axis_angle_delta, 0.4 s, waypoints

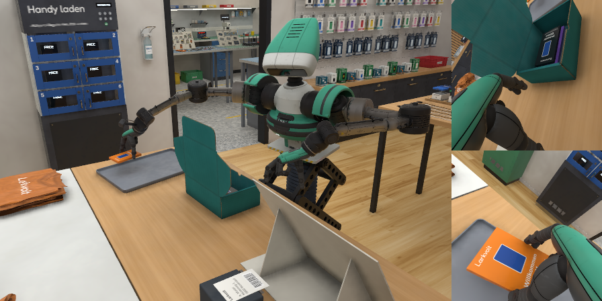R 620 -496 86, 14 -2 -99, 6 -100 3, 80, tips 14 1 124, 23 97 127, 6 96 125, -10 43 56, -22 41 51. L 431 279 150, 18 -3 -98, -53 84 -12, 96, tips 15 12 123, 23 -106 124, 6 -106 125, -10 -40 66, -21 -39 60. Base. Camera 1337 1035 706, -61 -71 -35, -76 65 -2

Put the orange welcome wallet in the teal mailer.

right position: -10.3 8.0 2.0; rotation: -0.01 -0.02 1.00 23.3; gripper: 6.5; thumb: 0.0 3.2 -0.3; index: -0.1 -1.0 0.2; middle: 0.0 -2.0 -0.2; ring: 0.0 0.0 0.0; little: 0.0 0.0 0.0
left position: -0.1 0.0 0.0; thumb: 0.0 0.0 0.0; index: 0.0 0.0 0.0; middle: 0.0 0.0 0.0; ring: 0.0 0.0 0.0; little: 0.0 0.0 0.0
base: 0.0 0.0 0.0
